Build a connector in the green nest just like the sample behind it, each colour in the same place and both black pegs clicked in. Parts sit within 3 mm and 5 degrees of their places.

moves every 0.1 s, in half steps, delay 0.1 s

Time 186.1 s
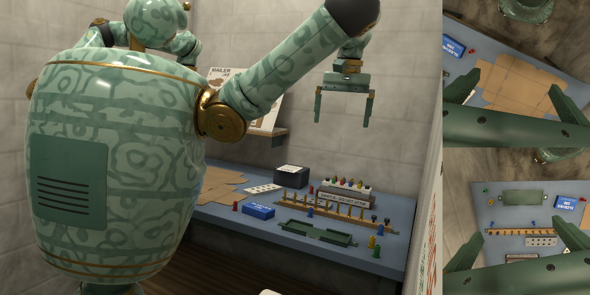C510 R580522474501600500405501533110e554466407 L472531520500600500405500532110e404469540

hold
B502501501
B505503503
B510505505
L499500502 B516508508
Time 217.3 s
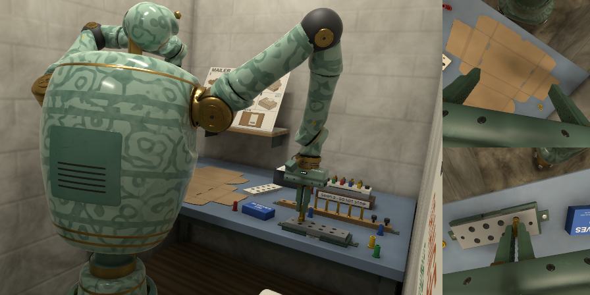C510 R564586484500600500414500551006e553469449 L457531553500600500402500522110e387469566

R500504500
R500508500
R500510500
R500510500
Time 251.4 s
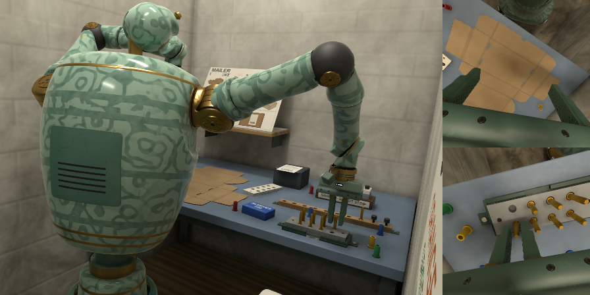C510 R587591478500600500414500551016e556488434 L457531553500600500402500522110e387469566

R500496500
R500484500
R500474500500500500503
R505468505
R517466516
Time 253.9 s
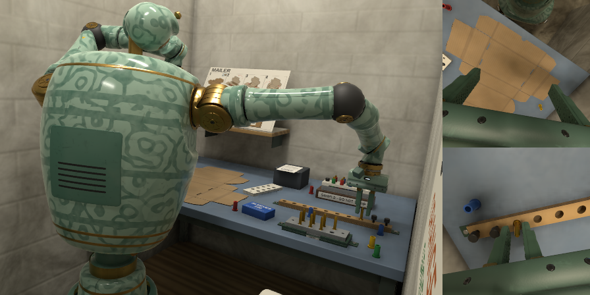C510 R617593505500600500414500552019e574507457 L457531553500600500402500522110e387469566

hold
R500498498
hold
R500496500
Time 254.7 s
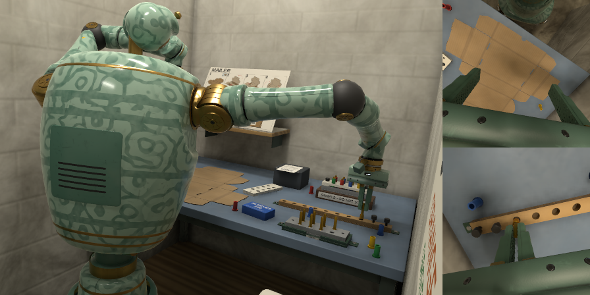C510 R617585505500600500414500552006e573505455 L458531553500600500402500522110e388469566

R478442479
R461450461
R444470442e460450442
R430488429
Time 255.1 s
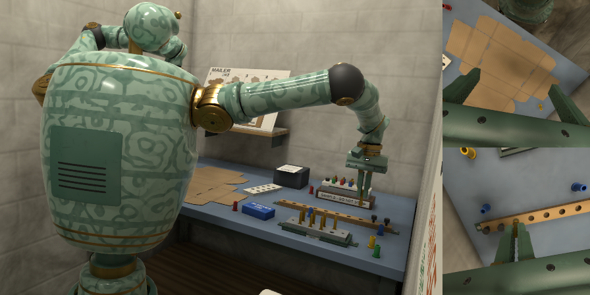C510 R610576497501600500414501552006e567494446 L457531553500600500402500522110e388469566

R425498424
R425500424
R425500426
R428502428
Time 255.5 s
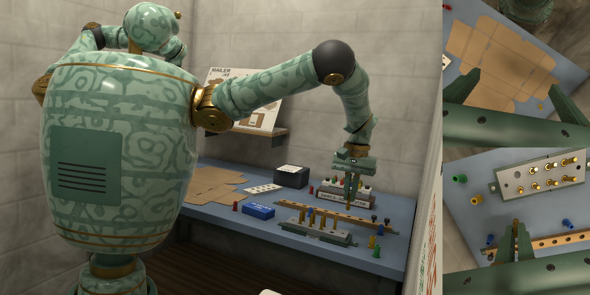C510 R593576481501600500414500552006e554485433 L457531553500600500402500522110e388469566

R439516439e452488457
R456532458
R478544477
R494546491500500500500
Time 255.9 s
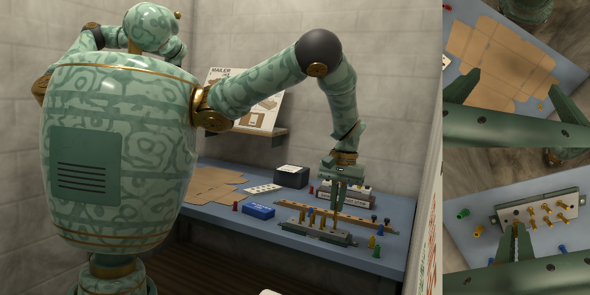C510 R584582472500600500414500552006e548484427 L457531553500600500402500522110e387469566

R498530499
hold
hold
R500498500
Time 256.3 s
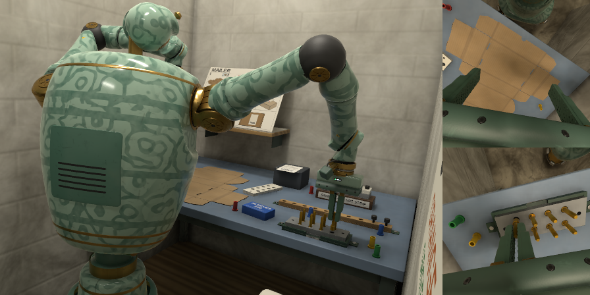C510 R583586472500600500414500552006e549486427 L457531553500600500402500522110e387469566

hold
hold
R500500500
R502500500
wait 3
R498502500
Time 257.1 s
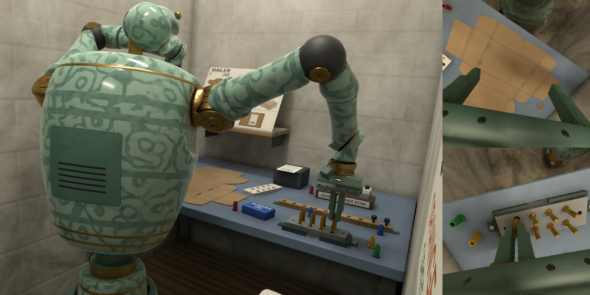C510 R584586472500600500414500552006e550486427 L457531553500600500402500522110e387469566

R498506500
R498510499
R500510498
R500510500
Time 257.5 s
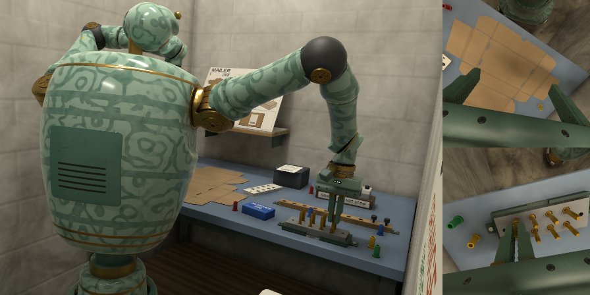C510 R584588472500600500414500552006e550487428 L457531553500600500402500522110e387469566

R500510500
R500510500
R500510498
R500508498
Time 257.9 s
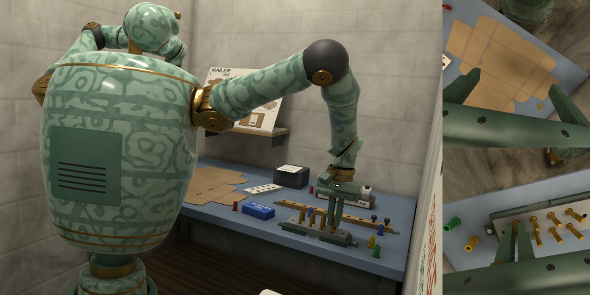C510 R584591472500600500414500552006e552488428 L457531553500600500402500522110e387469566

hold
hold
hold
R500498500500500500510
hold
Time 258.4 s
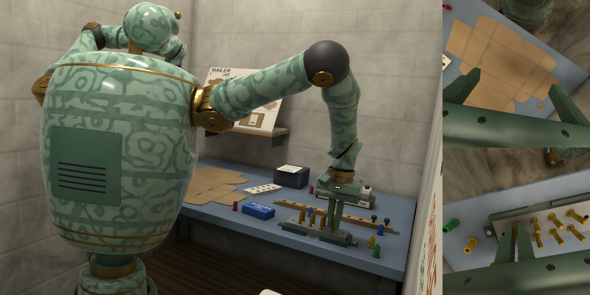C510 R584591472500600500414500552006e552488429 L457531553500600500402500522110e387469566

hold
hold
R500492498e494502493
R500478498
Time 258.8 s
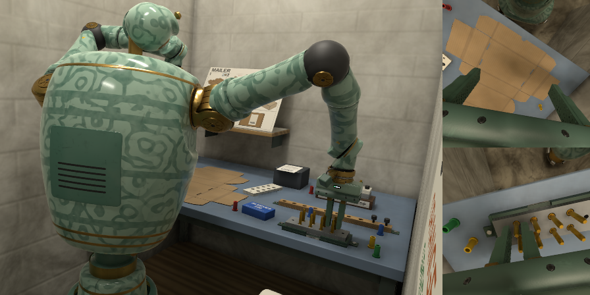C510 R584591472500600500414500552016e551488428 L458531553500600500402500522110e387469566

R499462502500500500511
R498446509
R497452530
R492474566e523494527
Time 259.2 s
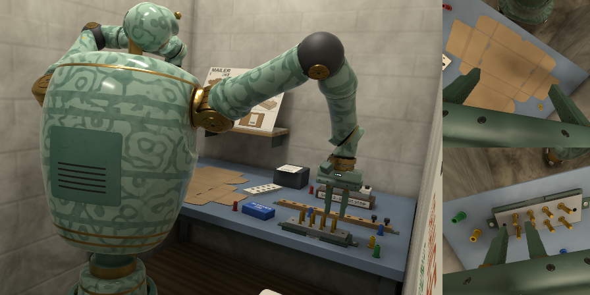C510 R583580477500600500414500552027e549483428 L457531553500600500402500522110e388469566

R490492591e546508544
R491498601e553514554
R491500601e554522558
R489500602e552530559
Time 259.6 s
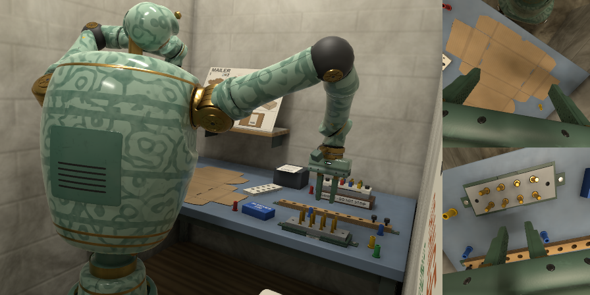C510 R582580496500600500414500552027e560486440 L458531553500600500402500522110e388469566

R489508594e548538558
R492526581e545550554
R496542555
R498550523
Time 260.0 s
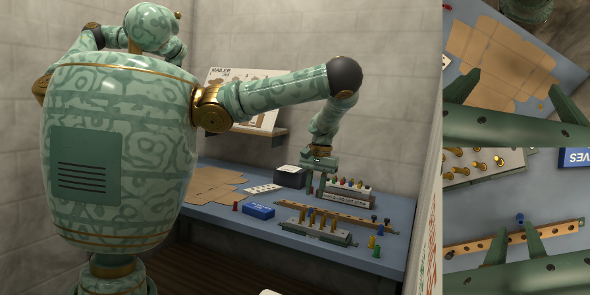C510 R580585514500600500414500552027e569496451 L458531553500600500402500522110e387469566

R499540502
R500518498
hold
hold
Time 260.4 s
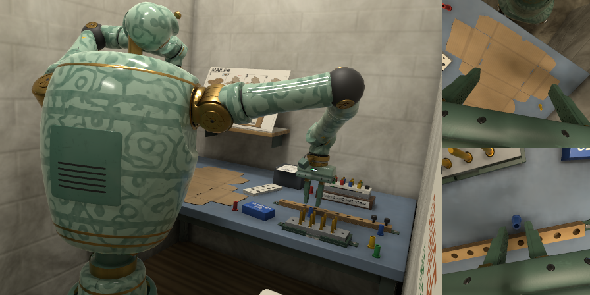C510 R580591514500600500414500552027e571499453 L457531553500600500402500522110e387469566

R500512500
R500528500
R500532500
R502528500
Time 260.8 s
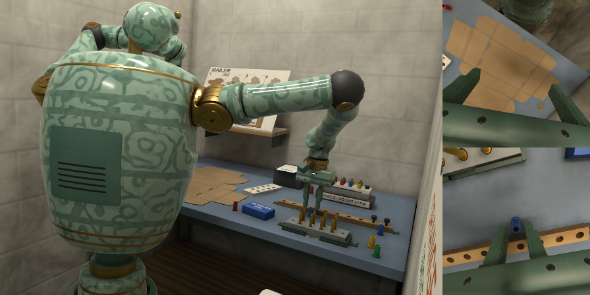C510 R580596515500600500414500552027e572501454 L458531553500600500402500522110e387469566

R500516500
hold
hold
R500498498500500500472
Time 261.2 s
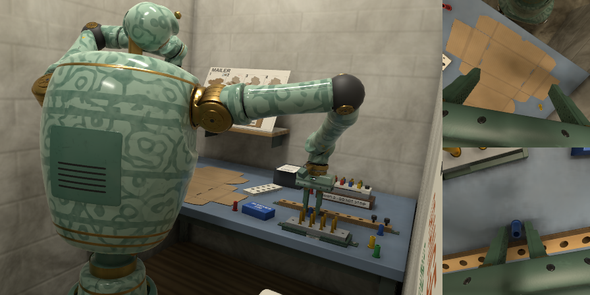C510 R580598515500600500414500552027e572502455 L457531553500600500402500522110e387469566

hold
hold
hold
R500496500
R500482500
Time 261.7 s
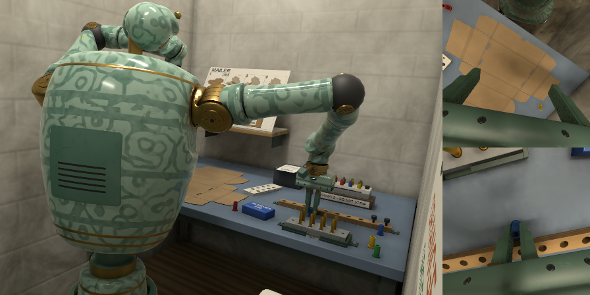C510 R580598514500600500414500552012e572502455 L457531553500600500402500522110e387469566

R500464500
R500444500
R499428496
R495420481e473456468
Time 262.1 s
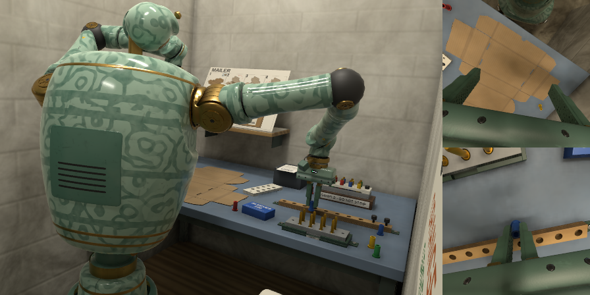C510 R580588515500600500414500552012e570496452 L458531553500600500402500522110e388469566

R492426461e464452456
R486454429e453450444
R479484402e442454434
R479498394e435464432
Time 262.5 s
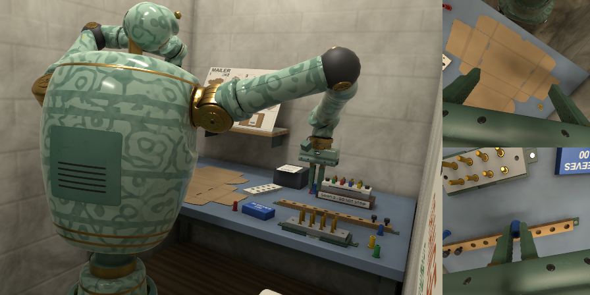C510 R577576500500600501414500552012e559485439 L457531553500600500402500522110e388469566

R481504402e439476441
R485520436e466494465
R493534471e498508492
R500526492e507510502
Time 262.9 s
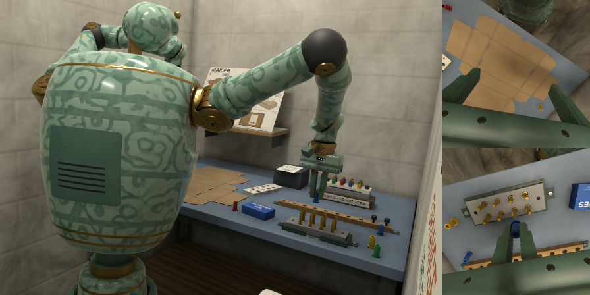C510 R574579486500600500414500552012e551483431 L457531553500600500402500522110e387469566

R501508498
hold
R498498499
hold
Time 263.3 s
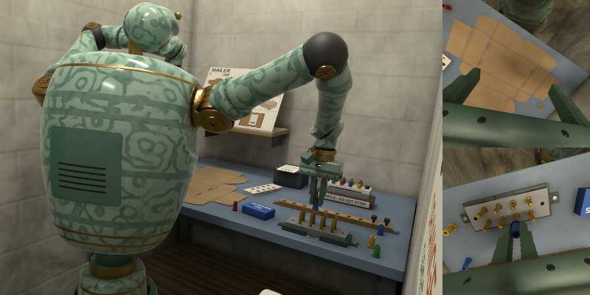C510 R574581485500600500414500552012e552484431 L457531553500600500402500522110e387469566

R498504500
R498506500
R498506500
R500508500
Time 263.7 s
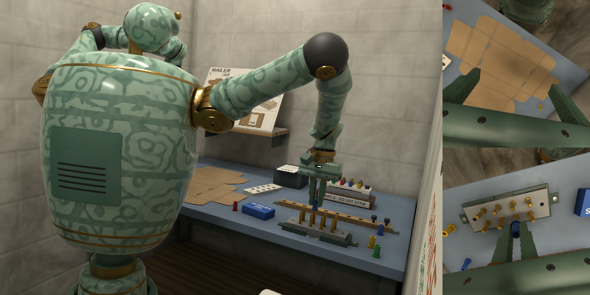C510 R574582485500600500414500552012e552484432 L457531553500600500402500522110e387469566

R500508500
R500506498
R500504498
hold
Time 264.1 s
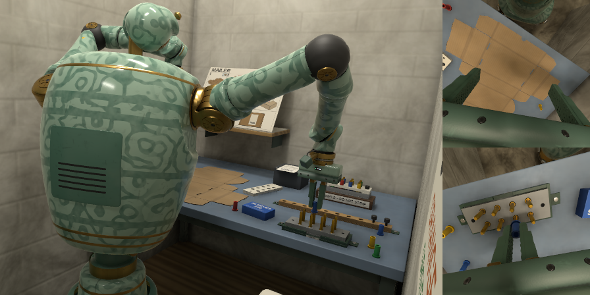C510 R574584485500600500414500552012e553485432 L457531553500600500402500522110e387469566

hold
hold
R500514500
R500530500
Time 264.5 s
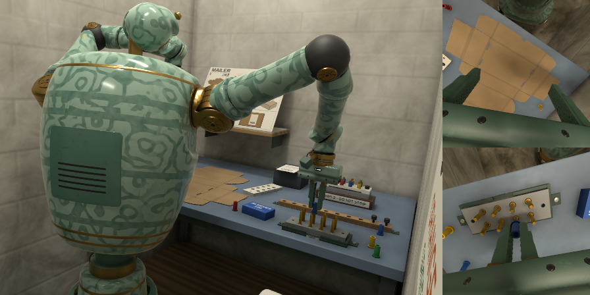C510 R574585485500600500414500552012e554485432 L457531553500600500402500522110e387469566

R500534500
R500530500500500500510
R498518499500500498507
hold
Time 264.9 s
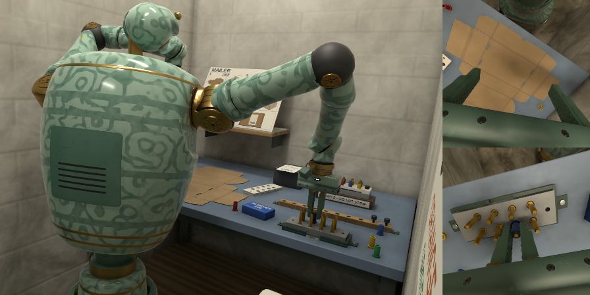C510 R574592485500600500414500552019e557488435 L458531553500600500402500522110e387469566

R498498500500500500500
R500496500
R500486500
R500470500500498500500e486490487
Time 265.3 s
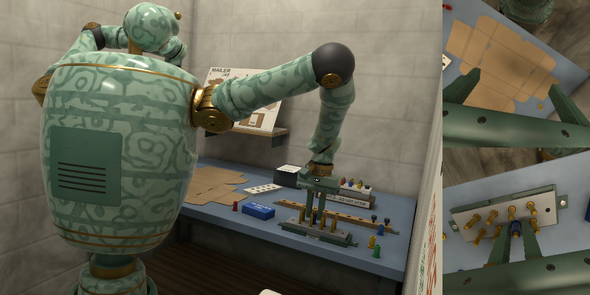C510 R574590485500600500414500552019e556487434 L458531553500600500402500522110e387469566

R497450503500496500500e479482483
R493438512500494500500e477476489
R481440540500490500500
R466448567500488500500
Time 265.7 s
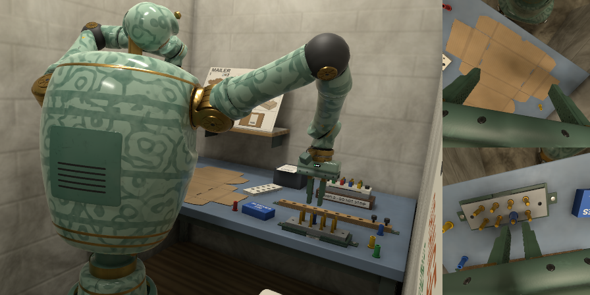C510 R572578490500600500412500547019e553483433 L457531553500600500402500522110e388469566

R456454577500490500500
R448456578500490502500
R442456573500488502500e529502542
R437456570500488500500e532506545
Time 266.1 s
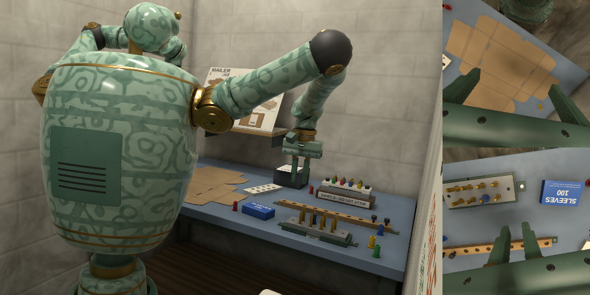C510 R561568506500600500408501540019e558481442 L457531553500600500402500522110e388469566

R434456565500488500500
R433458559500490502500
R441466544500492502500
R453474533500494502500
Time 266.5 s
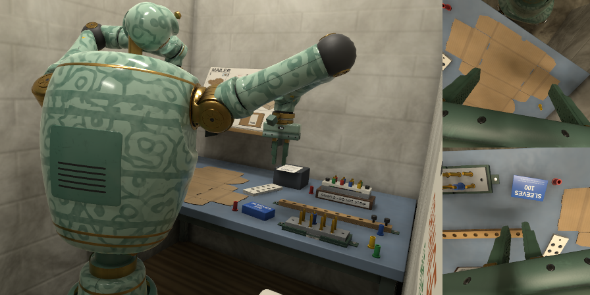C510 R548559519501600499405501532019e564481453 L457531553500600500402500522110e388469566

R450474529502494501500
R442468531502492501500
R430462534500490502500
R422460535500490502500
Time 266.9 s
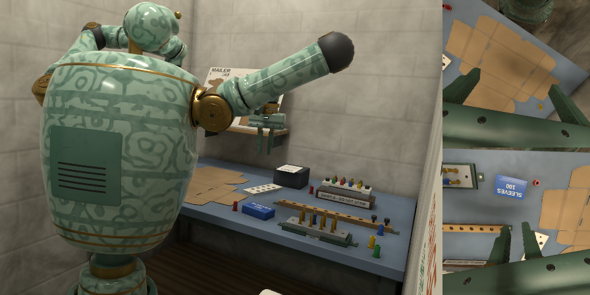C510 R535552526501600500404501526019e564477463 L458531553500600500402500522110e388469566

R428466527500492502500
R447476518500494502500
R471488509
R490496502
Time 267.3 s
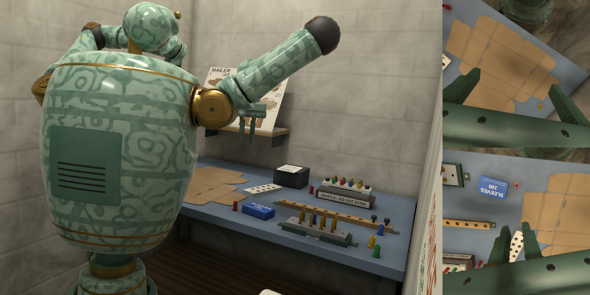C510 R523547530501600499402501522019e559468473 L457531553500600500402500522110e388469566

hold
hold
hold
B500499495
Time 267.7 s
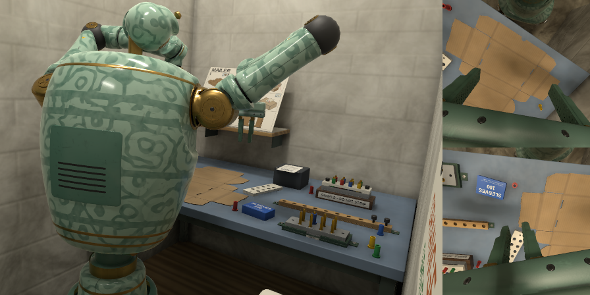C510 R523547530500600500402500522019e559468472 L457531553500600500402500522110e388469566

B500497486
B500496476
B500494466
B500492457
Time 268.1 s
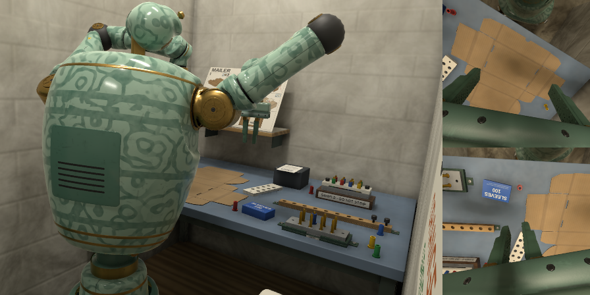C510 R529547524500600500404500529019e561468463 L465531551500600500404500529110e396469569

B500491449
B500489442
B500488436
B500487430
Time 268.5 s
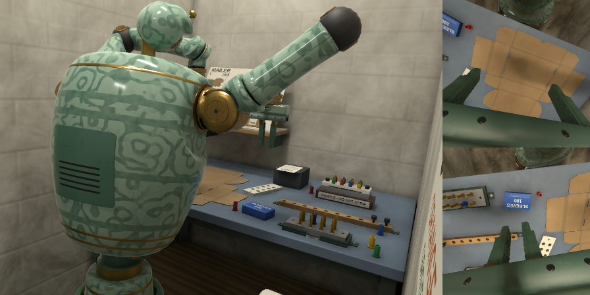C510 R542547505500600500411500545019e562468440 L483531544500600500411500545110e419469573

B499486426
B499486423
B500486421
B500485421
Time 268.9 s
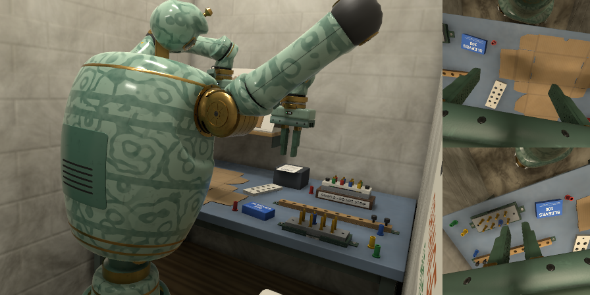C510 R554547474500600500426500567019e558468409 L508531526500600500426500567110e449469572

B499485422
B499486424
B500487428
B500488433
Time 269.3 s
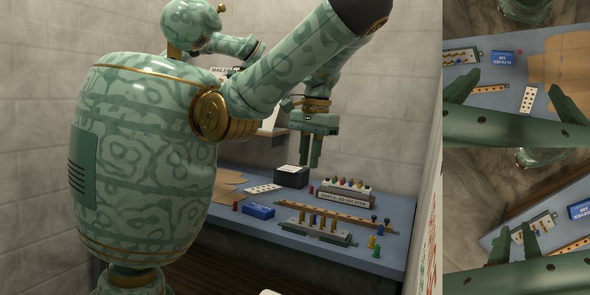C510 R557547448500600500441500581019e546468381 L523531508500600500441500581110e478469564

B499489439
B500490446
B500491454
B500493463
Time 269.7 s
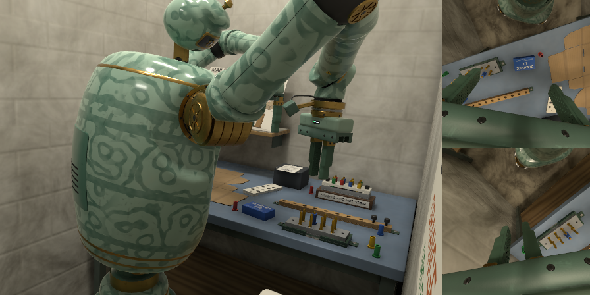C510 R556547424500600500456500590019e534468362 L533531490500600500457500590110e498469554

B500495472
B500497481
B500498491
hold
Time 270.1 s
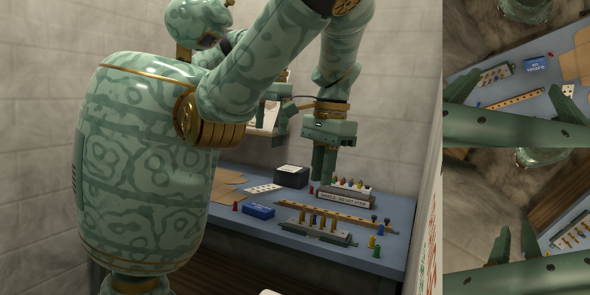C510 R555547419500600500461500592019e529468355 L535531485500600500461500592110e505469550

hold
hold
hold
hold
L491520515500492500500
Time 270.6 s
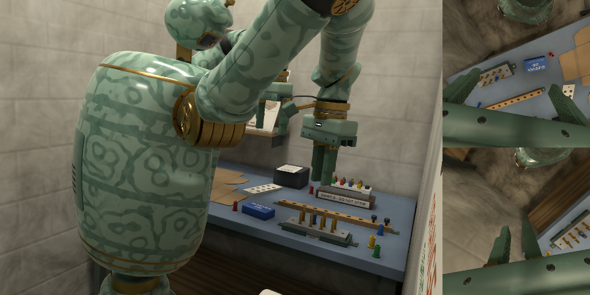C510 R555547419500600500461500592019e529468356 L535531486500600500461500592110e504469550

L481544532500482500500
L475562548500474500500
L469574556500468500460
L467580558500466500460
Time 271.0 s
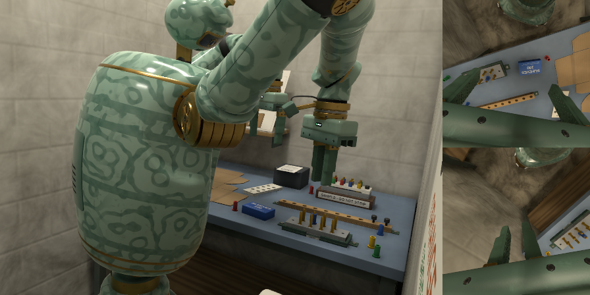C510 R555547419500600500461500592019e529468356 L531542493500600500447500585110e502473559

L467580558500466500460
L466582560502466500460
L466582560502468500466
L469582556500468500500e489546544
